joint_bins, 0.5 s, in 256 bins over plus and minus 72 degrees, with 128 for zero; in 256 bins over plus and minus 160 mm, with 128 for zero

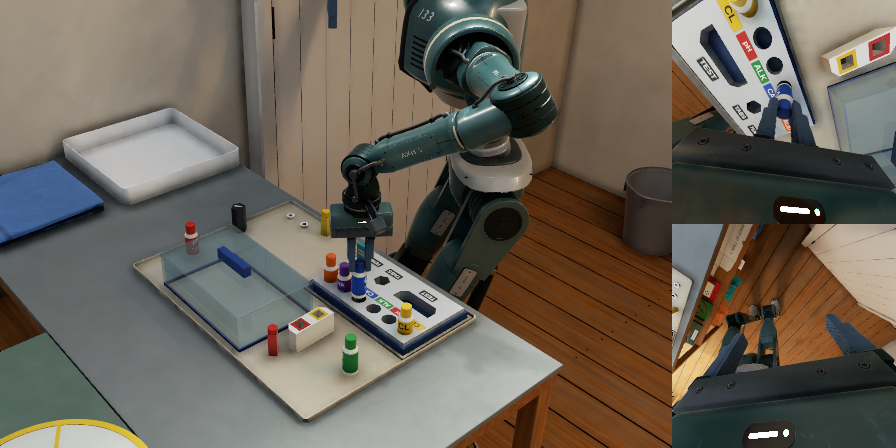R joints -7 118 27 129 123 -87 46, 306 -294 350, 0 0 -100, 0 -100 0, 110. L joints 32 104 -61 124 84 -60 118, 271 441 110, 0 0 -100, 100 5 0, 19. Torso joints 440. Base. Camera 353 1710 985, -2 -85 -53, -100 3 0

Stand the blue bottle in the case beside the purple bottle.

128 128 128 128 128 128 128 255 126 125 126 124 127 130 127 0 128 128 128 128
